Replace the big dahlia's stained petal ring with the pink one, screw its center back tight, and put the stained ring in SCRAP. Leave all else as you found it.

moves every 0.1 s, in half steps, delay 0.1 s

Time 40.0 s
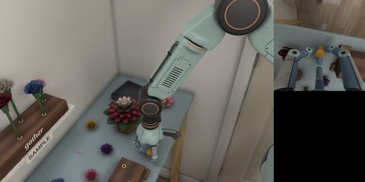C540 R505692391500600499429500430027t500479646i520512647m482511646e554557387

Rm497502500
Rt500497500m498502500
Rm498501500
R500494500t500498501
R500484500
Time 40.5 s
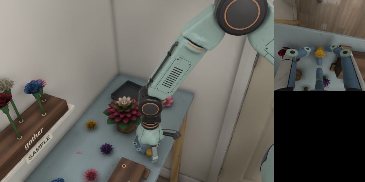C540 R505692391500600499429500430035t500475646i523514647m478513646e553557387

R500474500
R500466500t500499500
R500470500
hold
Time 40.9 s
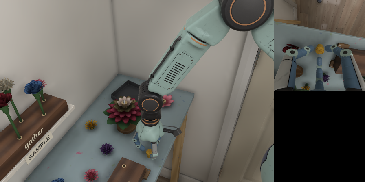C540 R505687391500600500429500430036t500474647i523514647m477513646e556554387

R500496500
hold
hold
R496478508500502500500t500505500i495497500m504498500
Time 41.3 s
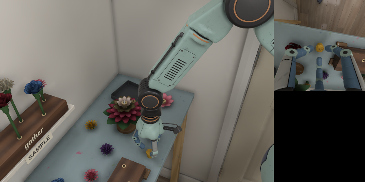C540 R505685391500600499429500430037t500473647i523514647m477513646e557552387

R490450517500506500500
R481422531500510500500t500505500i495497500
R473406544502510499500t500505500i495497500m504498500
R462400557502512499500t500505500m504498500
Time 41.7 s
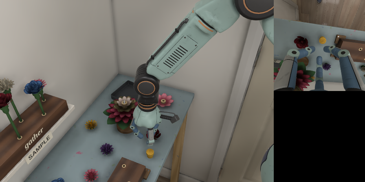C540 R502672396500600500425500434027t500478647i518511647m481511646e561548387

R456406566500512500500t500501500i499499499m501500500
R450414581500512500500t500506498i492495496m507496497
R445430587500512500500t500501500i499499500m500499500
R441456589500510500500t500505498i493496497m506496497
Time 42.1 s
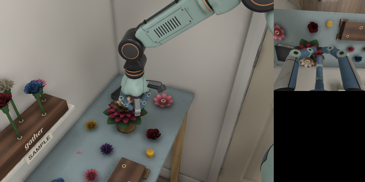C540 R492652411500600500420500440017t500483646i513508645m485509645e565546391

R445480584t500508496i490494495m510494495
R462508560t500498501i503501501m499501501
R482526530501502502500t500496502
R494522509i508505504
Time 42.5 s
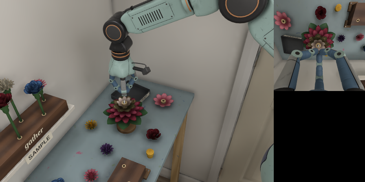C540 R482651427500600499418500443012t500485646i511506645m488507645e558556399

Rm497502502
hold
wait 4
R499502498
hold
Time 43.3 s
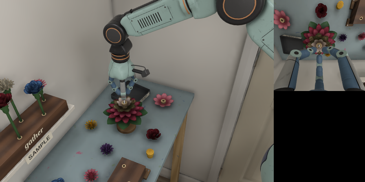C540 R482652427500600500417500444019t500483647i515509646m485509647e558556399

hold
hold
R501518502
R500536503
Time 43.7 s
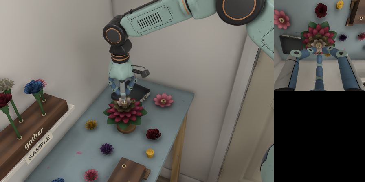C540 R482652427500600500417500444019t500483647i515509646m485509647e558557399

R500542503
R500534500
R502522499
R500510500
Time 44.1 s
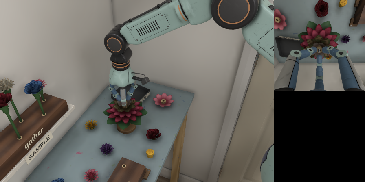C540 R482660427500600500417500444019t500483647i515509646m485509647e556560400

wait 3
Ri501500500
hold
hold
R501504502t500505500i496498500m504497500
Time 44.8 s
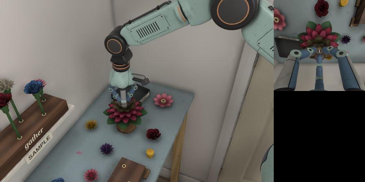C540 R482661427500600500417500444018t500483646i515508646m485509647e556560400

R501508502502498499500
Rm504497500
R500504500500500500500t500501500i499500500m501499500
Rt500505497i494496496m507496496
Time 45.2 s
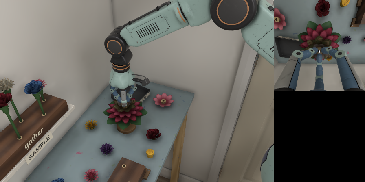C540 R482661427500600500418500443012t500487647i512507647m488507647e555560400

hold
Rt500506498i493496497m508496496
Rt500504499i493496497m507496497
Rt500505498i492496496m508496496
Rt500506497i491495495m509495495
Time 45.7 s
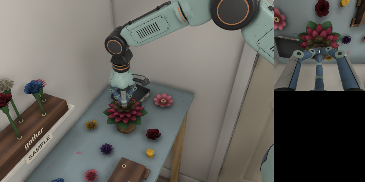C540 R482661427500600500418500443007t500489646i511506646m490506646e555560400

Rt500507496i490494494m511494494
Ri489493494m512494493
R500500500t500508496i488493493m513493493
R500496500t500509495i487492492m514493492
R500488500t500510495i486492491m515492491
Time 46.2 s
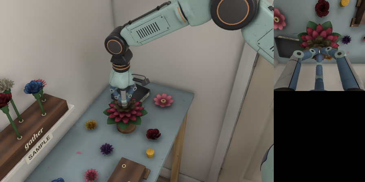C540 R482661427500600500418500443007t500489645i511506646m490505646e555560400

R501480502t500511494i485491491m516492490
R501472502t500512494i484491490m517491489
R500466500t500513493i483490489m518490488
R499468498
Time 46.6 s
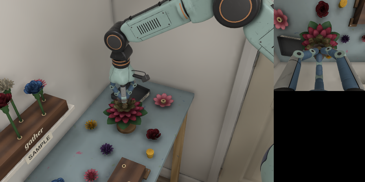C540 R482656427500600500418500443007t500489646i511506646m490505646e557559400

R500474500
R500486500
R500494500
hold
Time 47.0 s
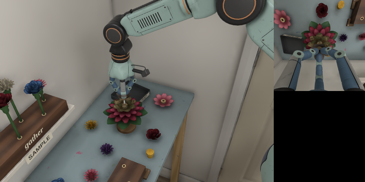C540 R482651427500600500418500443007t500489646i511506646m490505646e558557399

hold
R522498504
R549496509
R578502515
R596514517
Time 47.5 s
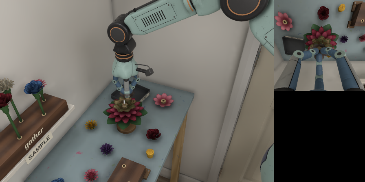C540 R489651429500600500418500443007t500489646i511506646m490505646e564550399

R607532519
R605552518
R589572514
R573590512
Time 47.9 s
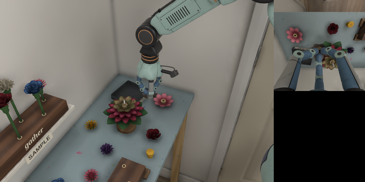C540 R511660432499600500418499443007t500489646i511506646m490505646e573544402

R554604510
R535608507
R517592503
R508578501
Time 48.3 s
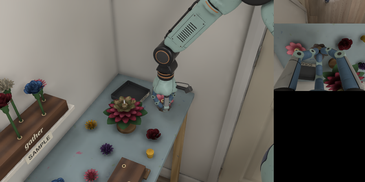C540 R521679434500600500418500443007t500489646i511506646m490505646e569549407

R503550500
R502528499
R502512499
R500504500
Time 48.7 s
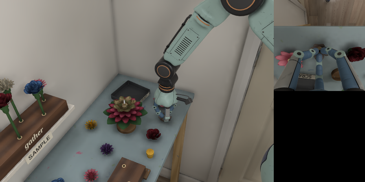C540 R522691434500600500418500443007t500489646i511506646m490505646e564556410

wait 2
Rt500511494i484491490m516492490
Rt500504497i492496495m508496495
Rt500496500i501501499m498502499
Rt500493501i505503501m495504501
Rt500492501m494505501
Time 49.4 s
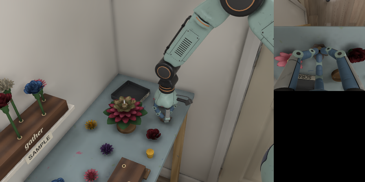C540 R522692434500600500418500443008t500488645i511506645m489505645e564557410

Rt500492502i505503502
R500492500
R500478500t500496502
R497456500t500499501m499501501
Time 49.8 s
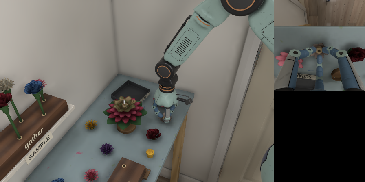C540 R522690434500600500418500443021t500480647i515509647m484509646e565556410

R492430499t500502500m500499500
R479408495m501499500
R463398493i499500500
R443400489
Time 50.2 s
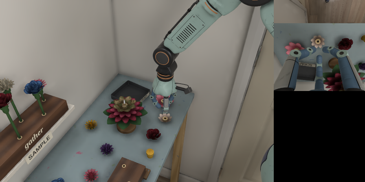C540 R519674434500600500418500443021t500481647i516509647m484509647e570549406

R426410487
R409422484
R401440483
R395458482
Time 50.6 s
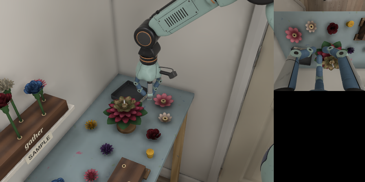C540 R502655431500600500418500443020t500482647i515509647m485509646e570545400

R398482482
R419504484
R457522492
R483524497
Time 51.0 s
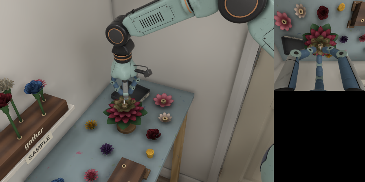C540 R483653427501600500418501443020t500482647i515509647m485509646e559555399

hold
R500504500
hold
hold
hold
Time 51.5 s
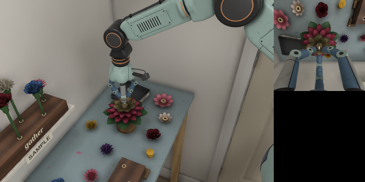C540 R482655427500600500418500443020t500482647i515509647m485509646e557558399

R501518502
R500536503
R500542503
R500534500500502500500
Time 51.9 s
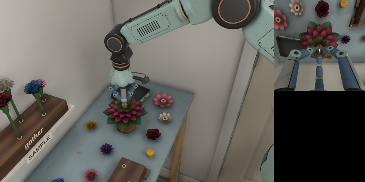C540 R482660427500600500418500443020t500482647i515509647m485509646e556559400

R500522500
R500510500
hold
hold
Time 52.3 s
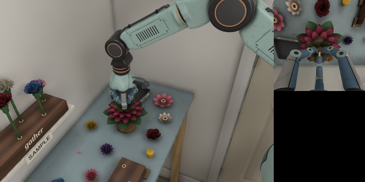C540 R482664427500600500417500444019t500482647i515509647m485509646e555562400

hold
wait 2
R500502500500498500500t500506500i495497500m504498500
hold
R500502500t500506500i495497500m504498500
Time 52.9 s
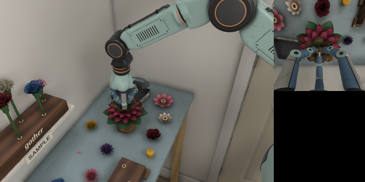C540 R482664427500600500418500443018t500483647i514509647m485508647e555562400

Rt500503498i495496497m504498498
Rt500506497i492494495m507496496
hold
Rt500506498i492495496m507496497
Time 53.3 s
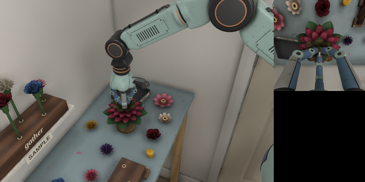C540 R482664427500600500418500443009t500488646i510506646m489506646e555561400

Rt500506497m507496496
Rt500506497i491495495m508495496
Rt500507497i490494495m509495495
Ri489494494m510494495
Rt500508496i488493493m511493494
R500500500t500509495i487492492m512493493
R500494500t500510495i485492491m513492492
R500484500t500510494i484491490m514492491
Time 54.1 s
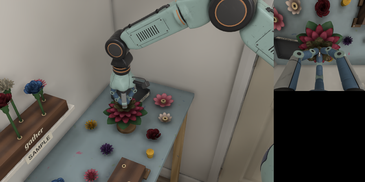C540 R482664427500600500418500443007t500489646i511506646m490506646e555561400

R500474500t500510495i485492491
R501468502t500509495m513493492
R501466502
R500462500
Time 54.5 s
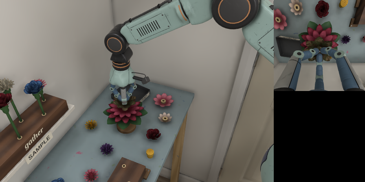C540 R482658427500600500418500443007t500490645i511506646m490506646e556559400

R500460500
R500476500
R500492500
hold
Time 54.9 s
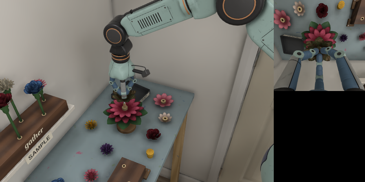C540 R482652427500600500418500443007t500490645i511506646m490506646e558557399

hold
R502498523
R504496554
R508502586
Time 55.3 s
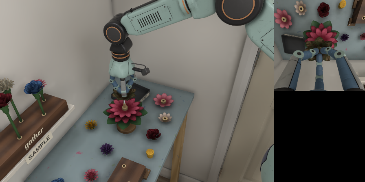C540 R482651431500600500418500443007t500490645i511506646m490506646e558557400

R510510609
R510524619
R510542619t500510495m514492492
R510564609
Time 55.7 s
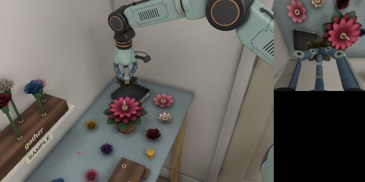C540 R484655454500600499418500443007t500490645i511506646m490506646e557566410

R508582593t500511494i483491489m516491490
R506604570t500513493i481490488m517490488
R503614542t500514492i480489487m518490487
R501606522
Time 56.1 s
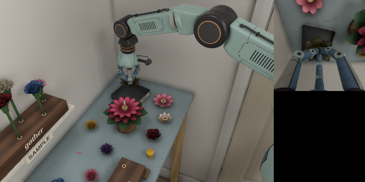C540 R486674472500600499418500443007t500490646i511506646m490506646e554586422

R500586507
R499558498
R499532498t500511494i483491489m516491490
R499514498t500509495i486492491m513493492
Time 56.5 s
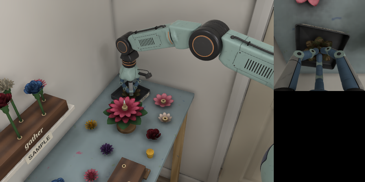C540 R486691474500600500418500443007t500490646i511506646m490506646e552599425

hold
Rt500511494i484491490m515492490
Rt500512493i482490488m517491489
Rt500513493
Rt500508495i487493492m513493492
Rt500500499i497499498m503499498
Rt500494500i504503500m496503500
Rt500493501i505504501m495504501
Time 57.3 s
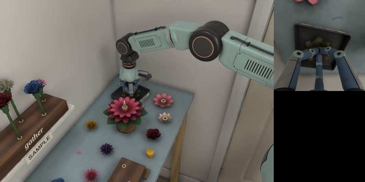C540 R486691474500600500418500443008t500488645i511505645m489505645e552599425

Rt500492502i506505502m494505502
R500500500t500493502m496503501
R500484500t500497501i502501500m499501500
R506466498
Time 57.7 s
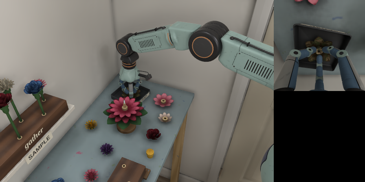C540 R486691474500600500418500443021t500481647i516509647m484509647e552599425

R535452487500494500500t500501500i500499500
R568450475500488500500t500502500
R597456464500480500500
R613470458499472498500i499500500
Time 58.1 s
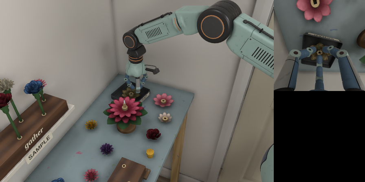C540 R496681470499600500421500438021t500482647i516509647m484509647e556582423

R613488458499474498500
R605502461499480498500
R573518474499488498500
R535530487
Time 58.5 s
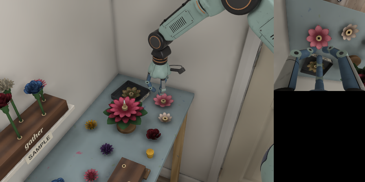C540 R519679461499600500433500426020t500482647i515509647m484509647e568560419

R514524495
hold
hold
hold
